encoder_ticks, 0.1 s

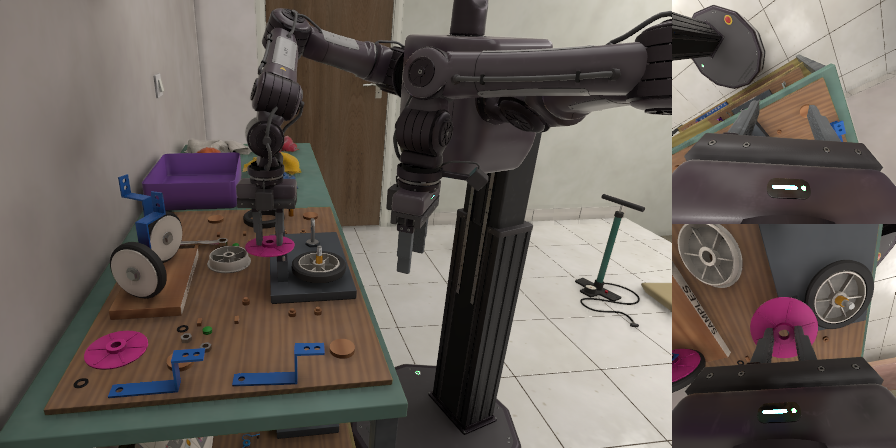R joints 108 8 -116 86 -66 20 105, 497 1 130, 0 3 -100, -89 45 1, 30. L joints 131 69 -124 137 -83 12 104, 335 262 184, 0 0 -100, 78 62 0, 70. Torso joints 764. Base. Camera 745 812 531, -40 -82 -40, -90 43 2
3274,2136,723,3022,1300,2271,3240,30,3534,2830,636,3608,1105,2189,3226,70,764,0,0,2048

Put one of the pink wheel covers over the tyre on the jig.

3288,2138,737,3090,1292,2253,3300,0,3533,2829,635,3607,1107,2188,3226,70,765,0,0,2048
